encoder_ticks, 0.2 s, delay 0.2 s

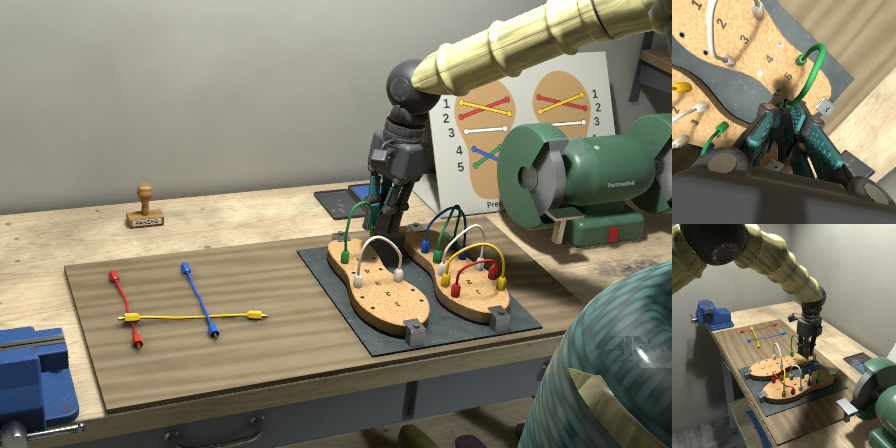R joints 134 32 19 89 -35 -53 99, 822 -352 945, 2 13 -99, 100 8 3, 13. Torso joints 588. Camera -191 627 1652, 67 -58 -46, -62 -78 8
3570,2412,2259,3059,1644,1445,3171,13,588

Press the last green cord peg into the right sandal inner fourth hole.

3614,2488,2240,3162,1714,1542,3291,0,588
